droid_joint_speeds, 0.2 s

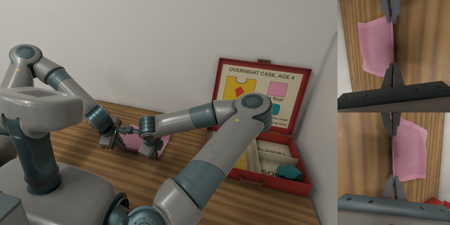R joints 122 32 -111 140 -106 72 30, 509 -105 26, 51 8 -86, 85 -18 49, 7. L joints 127 21 -115 136 75 -67 34, 509 51 26, 51 -7 -86, -86 -12 -50, 4. Torso joints 458. Base. Camera -207 -337 651, 85 21 -48, 27 -96 6

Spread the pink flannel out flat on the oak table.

[-0.02, 0.02, 0.03, -0.15, 0.31, -0.09, -0.24, 0.85, -0.02, 0.06, 0.03, -0.14, 0.31, 0.11, -0.29, 0.95, 0.000, 0.000, 0.000, 0.00]
